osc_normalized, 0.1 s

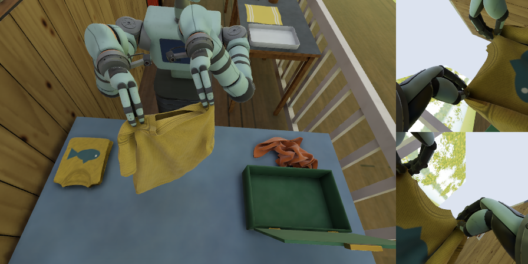R 652 -29 1373, 67 32 -66, 60 29 75, 0, tips 12 40 101, 18 44 103, 3 49 104. L 592 106 1373, 67 32 -67, -72 4 -70, 0, tips 14 -37 102, 17 -49 105, 4 -45 104. Base. Camera 875 85 1697, -53 2 -85, -5 100 5

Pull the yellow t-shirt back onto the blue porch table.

[0.000, -0.003, 0.000, 0.000, 0.000, 0.000, 1.00, 0.000, 0.000, 0.000, 0.000, 0.000, 0.000, 0.000, 0.000, 0.000, 0.000, -0.003, 0.000, 0.000, 0.000, 0.000, 1.00, 0.000, 0.000, 0.000, 0.000, 0.000, 0.000, 0.000, 0.000, 0.000, 0.000, 0.000, 0.000]
